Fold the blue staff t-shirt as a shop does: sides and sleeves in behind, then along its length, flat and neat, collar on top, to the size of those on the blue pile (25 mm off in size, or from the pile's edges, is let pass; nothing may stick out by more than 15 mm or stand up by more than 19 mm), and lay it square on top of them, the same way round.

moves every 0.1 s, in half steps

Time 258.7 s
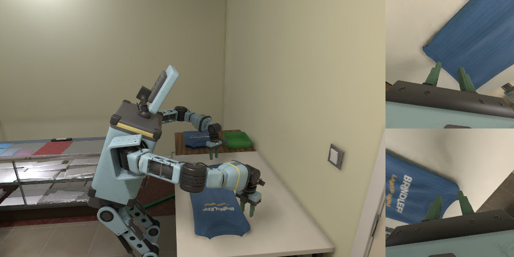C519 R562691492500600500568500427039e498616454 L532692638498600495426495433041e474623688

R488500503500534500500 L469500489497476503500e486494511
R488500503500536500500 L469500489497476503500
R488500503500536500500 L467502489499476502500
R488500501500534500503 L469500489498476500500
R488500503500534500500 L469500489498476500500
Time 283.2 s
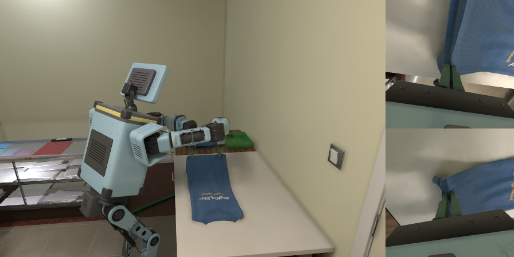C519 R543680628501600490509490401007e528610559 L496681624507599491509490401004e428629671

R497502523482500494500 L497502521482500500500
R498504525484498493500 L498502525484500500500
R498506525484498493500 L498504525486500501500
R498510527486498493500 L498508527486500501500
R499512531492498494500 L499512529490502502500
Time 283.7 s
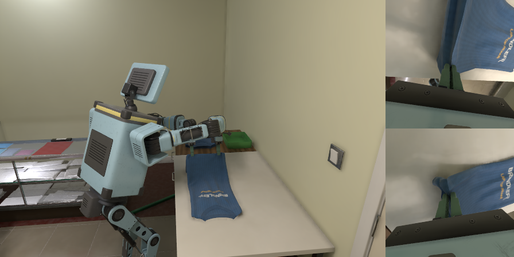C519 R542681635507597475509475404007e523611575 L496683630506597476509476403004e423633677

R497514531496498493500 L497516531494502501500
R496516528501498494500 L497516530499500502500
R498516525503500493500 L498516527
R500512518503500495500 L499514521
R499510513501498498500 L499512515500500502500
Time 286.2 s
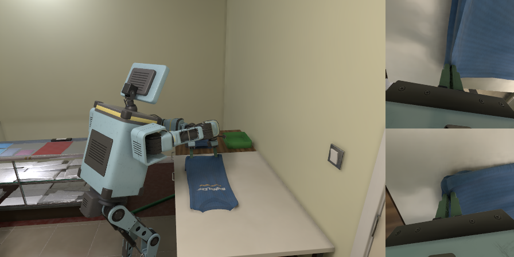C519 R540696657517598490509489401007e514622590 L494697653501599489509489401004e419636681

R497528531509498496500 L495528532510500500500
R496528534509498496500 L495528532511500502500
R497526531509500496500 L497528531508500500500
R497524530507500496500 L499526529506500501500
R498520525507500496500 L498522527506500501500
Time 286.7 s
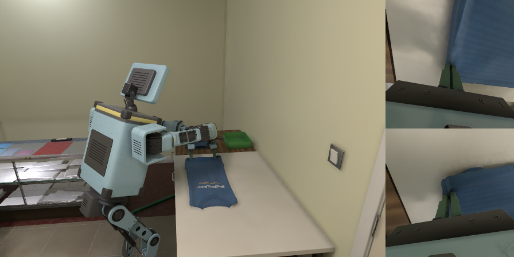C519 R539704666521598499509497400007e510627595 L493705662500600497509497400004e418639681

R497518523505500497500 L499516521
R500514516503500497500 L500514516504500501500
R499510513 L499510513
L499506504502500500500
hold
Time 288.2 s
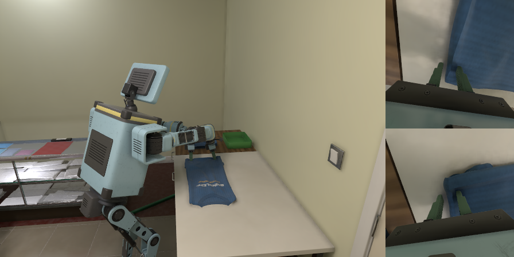C519 R539706672524597502509500400032e505630600 L492708667500600500509500400032e417639682

R497488523500500492504 L499488521500500500504
R498480519500500492500 L498480519
R499472513501500494504 L499472513500500500504e496478511
R502458500500500500500 L500458502
R502452491 L500450492
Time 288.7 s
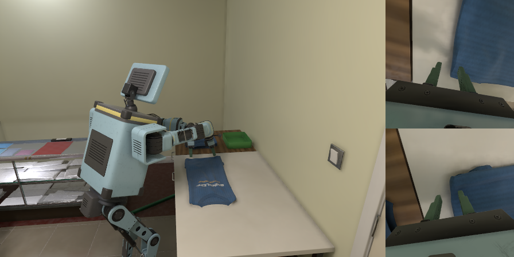C519 R539698675528596502509500400040e503627602 L492700671500600500509500400040e417635684

R502466491 L500466492
R499490496500500502500 L499490496
R500500500
hold
hold
hold
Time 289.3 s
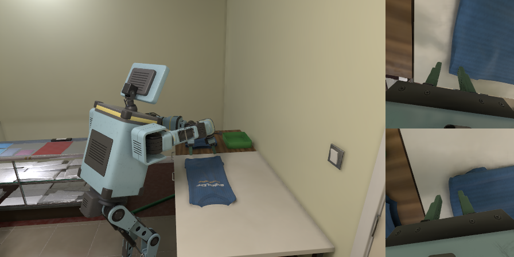C519 R539695674527596502509500400040e505624600 L492697670500600500509500400040e417633685

R499498494 L501498494
R499496486499500502500 L503494485
R501494477499500504500e520482479 L503492477
R503492470499500506500 L503490470501500498500
R502488465500500508500 L503490462
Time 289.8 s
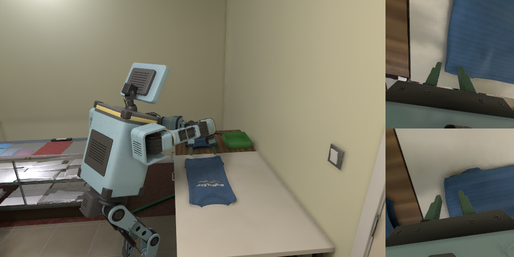C519 R539694670525597502509500400040e510621596 L492695666501600500509500400040e417633684

R500490457500500510500 L504490456500500498503
R501490451498500511500 L507490449500500498500
R502492446499500513500 L508492445499500496500
R501496442499500513500 L507496441
R500498440498500511500 L505498441501500498500
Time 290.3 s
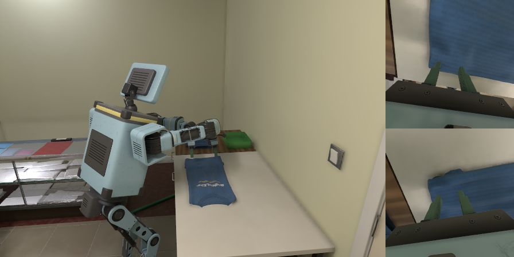C519 R539692657515599502509500400040e519617582 L494693652503600500509500400043e421633680

R500502440498500511500 L506502437501500498500e519498475
R502504438498500509500 L506506439e520498473
R501508436498500509500 L508508439500500498500
R499510436498500509500 L508508439
R500510438500500508500 L507510441500500498500
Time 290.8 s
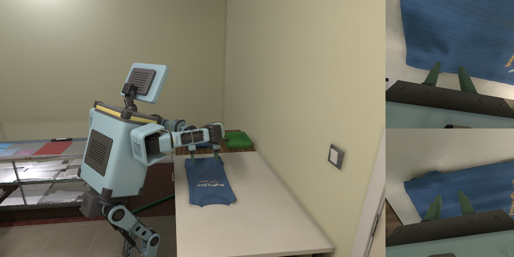C519 R539693641508600501509500400040e526616567 L496695637505600501509500400043e426633672

R501512442500500508500 L505514443499500496500
R502516448500500508500 L505518452
R502520456499500506500 L505520460
R502524467499500504500 L503524469
R502526473 L502526473
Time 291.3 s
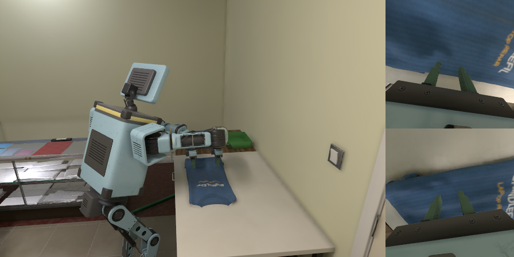C519 R540698627501600500509500400040e529618555 L497700623507600500509500400043e429637665

R502522481499500502500 L502522483
R501518487 L501514487
R501510494 L499508494
L500504498
hold
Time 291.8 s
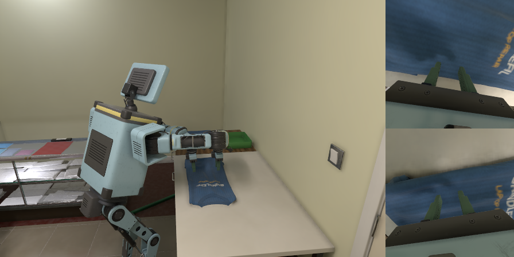C519 R540702624500600500509500400040e530620553 L498703620507600500509500400043e430639662

hold
R502502500 L500502500
R502506500 L500506500
R500512500 L500512500
R498514500 L500514500
R500516500 L498516500
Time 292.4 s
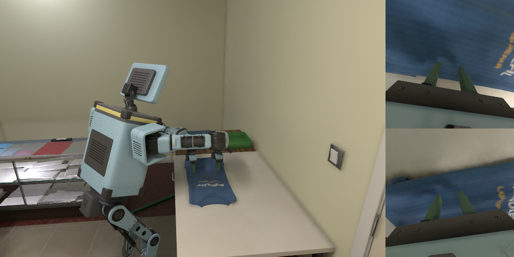C519 R540704624500600500509500400040e529621553 L498705620507600500509500400043e430640662

R500518500 L498518500
R500520498e499504506 L498520500
R500520500 L500518500
R500516502 L500516500e501500496
R500516500 L500516500
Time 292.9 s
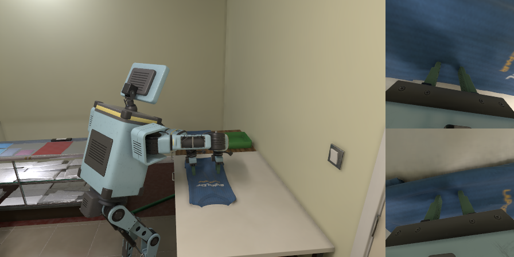C519 R540709624500600500509500400040e529623555 L497710620507600500509500400043e430642661

R500512500 L500512500
R498510499 L498510499500500500497
hold
L500506500
hold
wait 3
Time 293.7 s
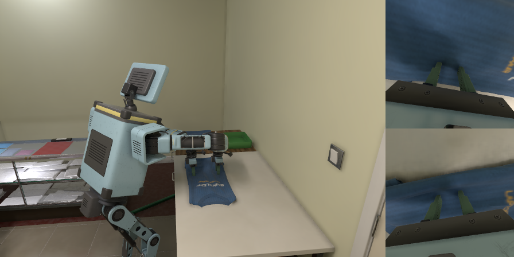C519 R540710624500600500509500400040e529623555 L497711620507600501509500400040e430642661

R500506500500500502496 L500506502500500500496
R499506502500500502490 L499506504500500500490
R499506504500500500496 L499506504500500500496
R499506504498500500497 L499506504500500500497
L499506506
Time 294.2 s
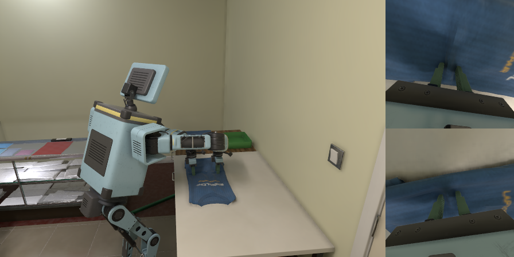C519 R540710625500600500509500400029e529624556 L497711620508600501509500400029e429642661

R499506504500500500497 L500506508500500502497
L500506508
R499506504500500500496 L499506506500500500496
R499506504 L500506508
R499506504500500500496 L500506508500500500496
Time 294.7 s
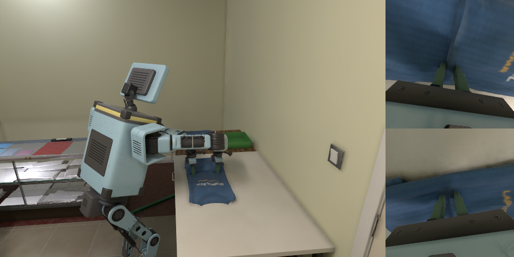C519 R540710626500600500509500400019e529624556 L497711622507600501509500400019e429642662

R499506504 L500506508
R499506504500500502496 L500506508500500500496
R499506506 L500506508
R499506506500500500493 L500506508500498500493
R499506506500500500493 L498506511500498502493
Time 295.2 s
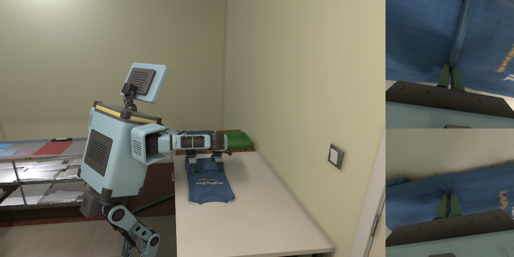C519 R540710627500600500509500400007e528624557 L497711623507600501509500400007e429642663

R499506506500500500495 L498506511
R499506506 L500506510
R499506506 L500506508
hold
hold
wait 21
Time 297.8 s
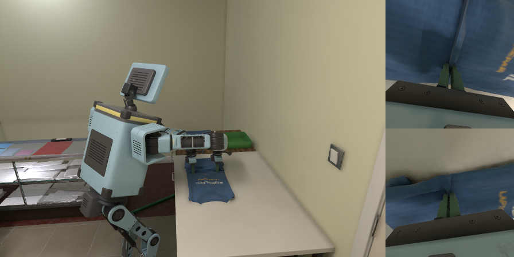C519 R539710628500600500509500400003e528624559 L497711624507600500509500400007e428642663

R500504502498500500512 L501504504500500502508
R500502502498500500519 L501500504501500504515
R502494500 L501494504
R501488498500500500510 L500486502500500500510
R500484500 L500484500
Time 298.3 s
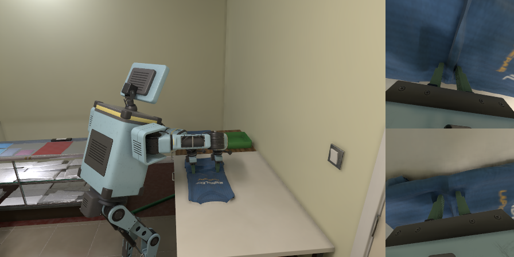C519 R540709628500600500509500400032e528623559 L497710624505600501509500400032e429642663

R500486500500500500512 L498486500500500500512
R500490500 L498490500
R500494500 L500494500
R500500500 L500502500
R500508500 L500508500
